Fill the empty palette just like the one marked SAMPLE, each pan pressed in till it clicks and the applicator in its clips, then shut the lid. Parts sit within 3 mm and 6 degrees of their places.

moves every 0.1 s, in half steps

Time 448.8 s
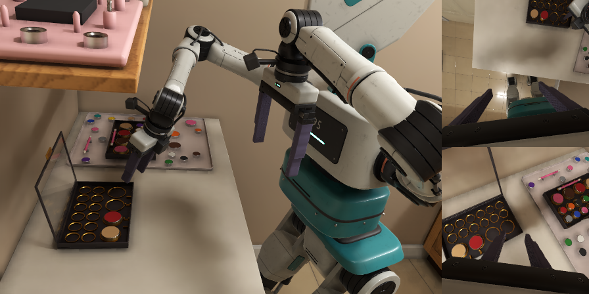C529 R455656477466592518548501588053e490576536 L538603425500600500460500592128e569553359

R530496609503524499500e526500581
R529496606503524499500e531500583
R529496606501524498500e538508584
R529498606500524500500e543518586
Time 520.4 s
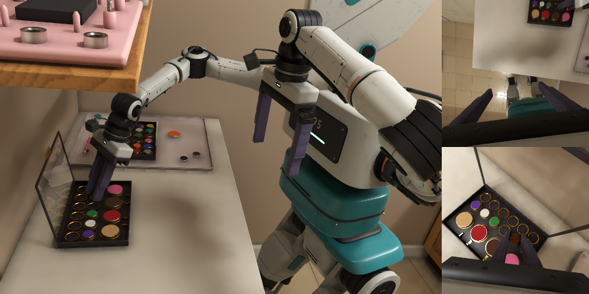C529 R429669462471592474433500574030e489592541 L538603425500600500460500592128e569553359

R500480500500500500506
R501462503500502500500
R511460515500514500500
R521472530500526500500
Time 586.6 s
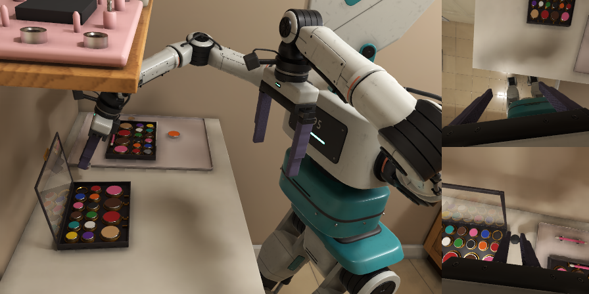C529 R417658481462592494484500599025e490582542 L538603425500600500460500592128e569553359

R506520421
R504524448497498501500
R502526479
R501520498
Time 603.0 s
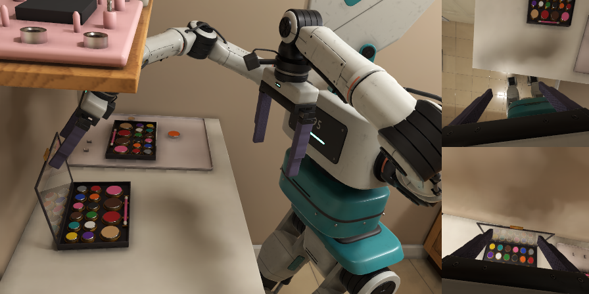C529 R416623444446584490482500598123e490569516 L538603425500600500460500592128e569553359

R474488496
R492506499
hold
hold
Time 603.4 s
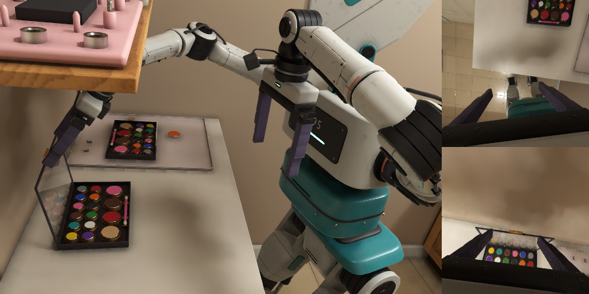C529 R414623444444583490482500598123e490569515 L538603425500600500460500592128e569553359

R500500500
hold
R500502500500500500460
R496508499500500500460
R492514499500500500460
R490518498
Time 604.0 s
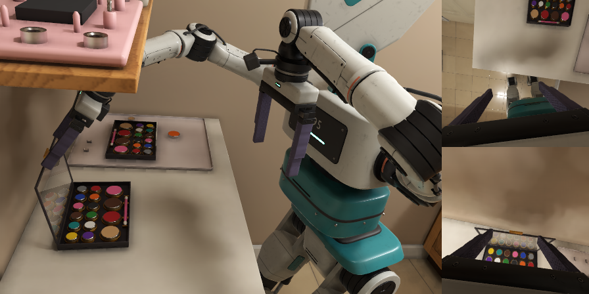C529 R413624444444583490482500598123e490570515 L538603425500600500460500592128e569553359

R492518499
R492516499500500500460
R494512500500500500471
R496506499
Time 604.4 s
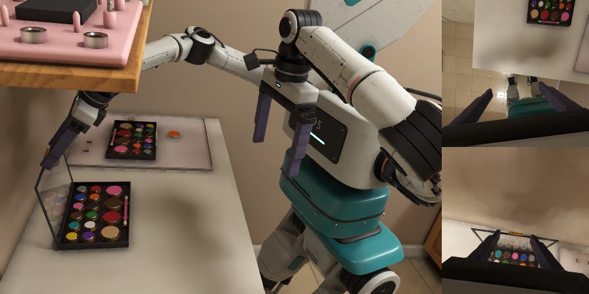C529 R412628443445583490482500598083e489572514 L538603425500600500460500592128e569553359

hold
hold
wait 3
R500500500500500500477
hold
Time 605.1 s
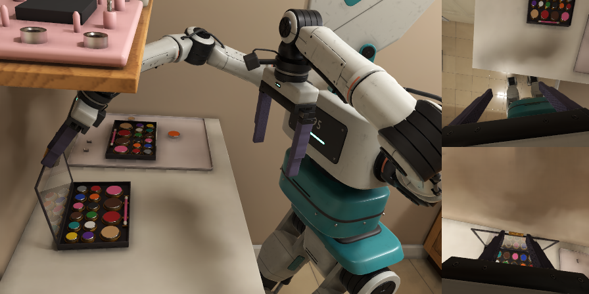C529 R412628443445583490482500598058e489572513 L538603425500600500460500592128e569553359

hold
hold
hold
hold
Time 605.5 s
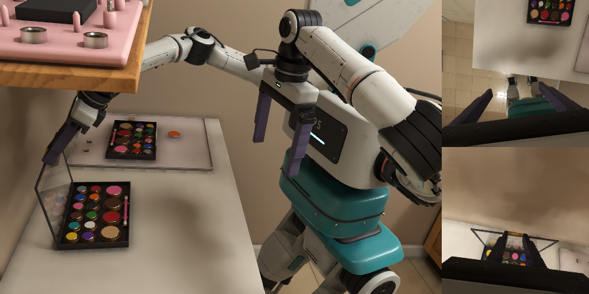C529 R411628443444583490482500598040e489572513 L538603425500600500460500592128e569553359

R508500501
R522498504
R542496508500500496500
R562498512501500492500
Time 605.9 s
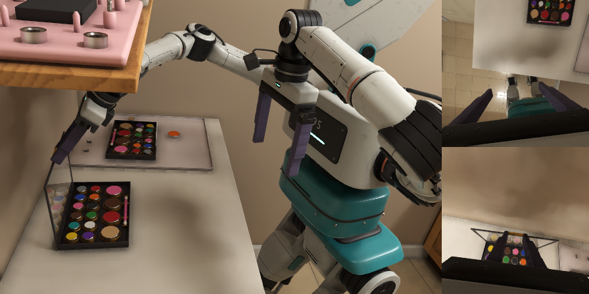C529 R418627445445583490482500598040e490571517 L538603425500600500460500592128e569553359

R580506515501500492500
R597516517502500490500
R600532518503500488500e508486535
R595546516502500490500
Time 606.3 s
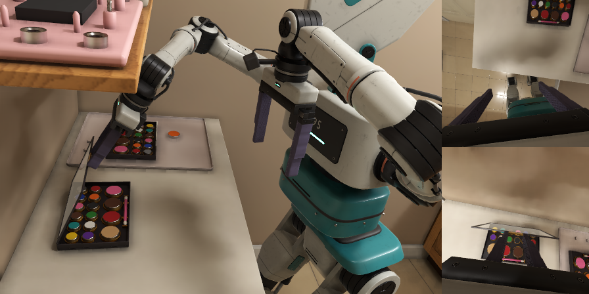C529 R438632448450586491482500598040e491568526 L538603425500600500460500592128e569553359

R588560516502500490500
R580572515503500488500
R568580512503500488500
R555584509502500490505
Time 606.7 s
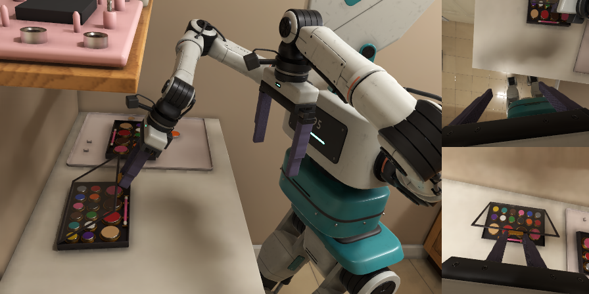C529 R454647451456589492483500598040e491570530 L538603425500600500460500592128e569553359

R540582507501498492500
R526578504503500493500e490528487
R514568501503500493500e491522484
R506554500500500494500
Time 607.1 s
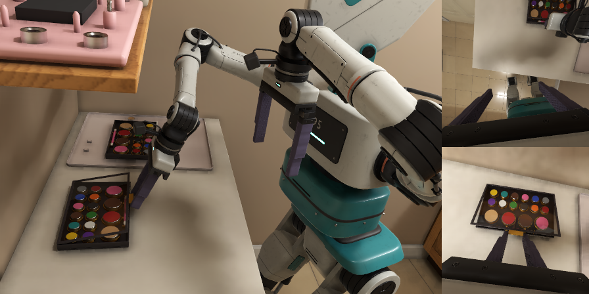C529 R460663452460591493482500598040e489576528 L538603425500600500460500592128e569553359

R503542499
R500532500501500498500
R498522499
R498510499501500498500
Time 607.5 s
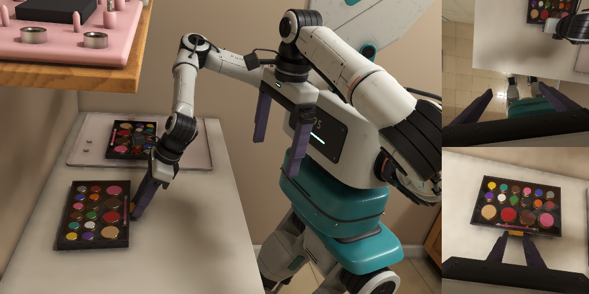C529 R460669452461592493482500598040e487580527 L538603425500600500460500592128e569553359

hold
hold
R498500499500500500530
hold
hold
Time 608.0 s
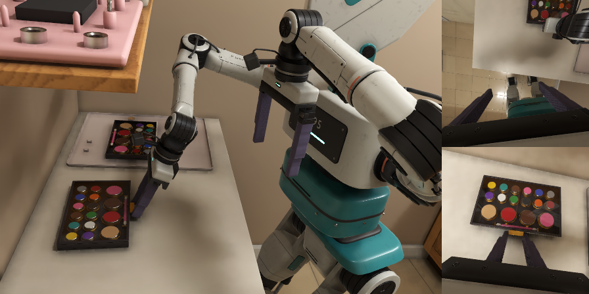C529 R460669452462592493482500598040e487580527 L538603425500600500460500592128e569553359

hold
hold
hold
R504490500
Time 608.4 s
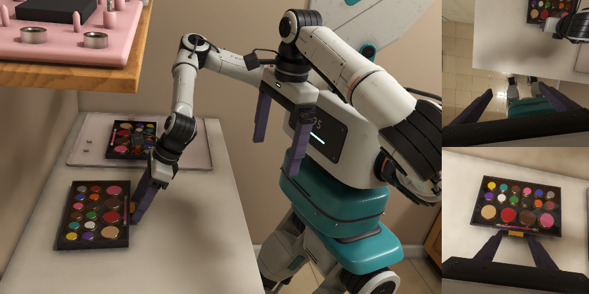C529 R460669452462592493482500598070e487580527 L538603425500600500460500592128e569553359

R510472502
R514448503499500502500
R516426504500500506500
R514414503498500510500e517452511
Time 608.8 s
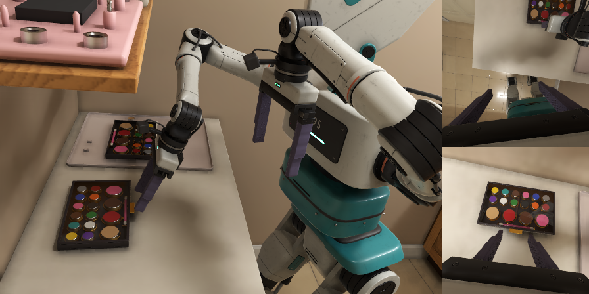C529 R463659453460591492482500598070e489575530 L538603425500600500460500592128e569553359

R514412503498500510500
R512422503499500508500
R508442501500500506500
R504464501
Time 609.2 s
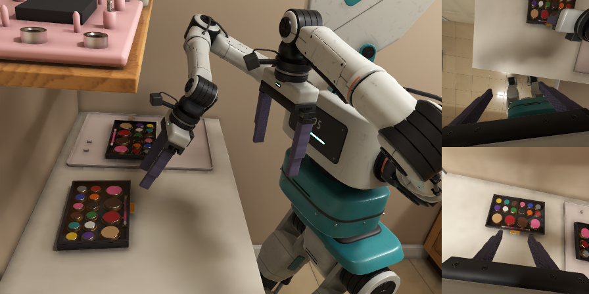C529 R465642453454588491482500598070e492567532 L538603425500600500460500592128e569553359

R502486501
hold
hold
R500500500
hold
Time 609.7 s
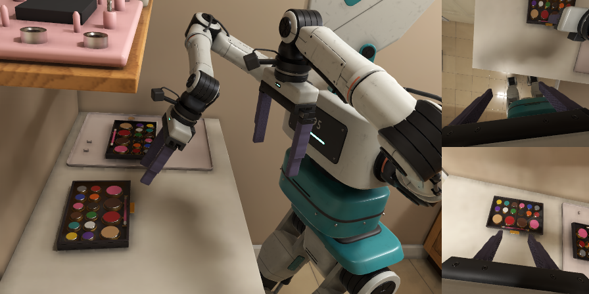C529 R466640453453588491482500598070e493566533 L538603425500600500460500592128e569553359

R500500500499500502500
hold
hold
hold
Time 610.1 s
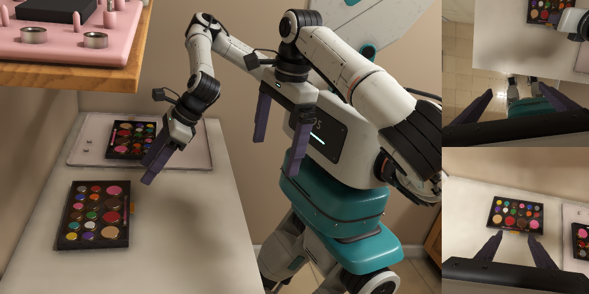C529 R466640453453588491482500598070e493566533 L538603425500600500460500592128e569553359

hold
hold
hold
hold
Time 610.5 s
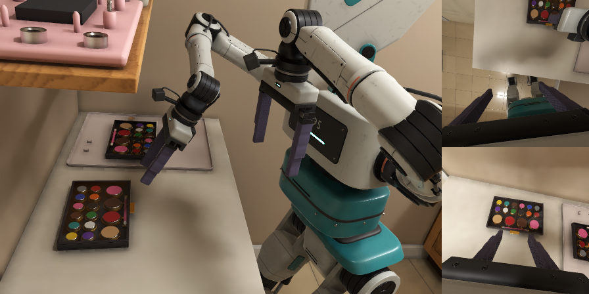C529 R466640453453588491482500598070e493566533 L538603425500600500460500592128e569553359

hold
hold
hold
hold
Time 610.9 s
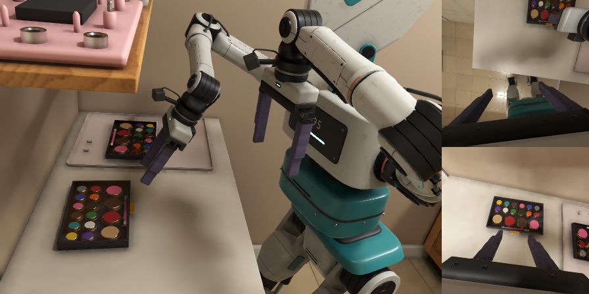C529 R466640453453588491482500598070e493566533 L538603425500600500460500592128e569553359

done
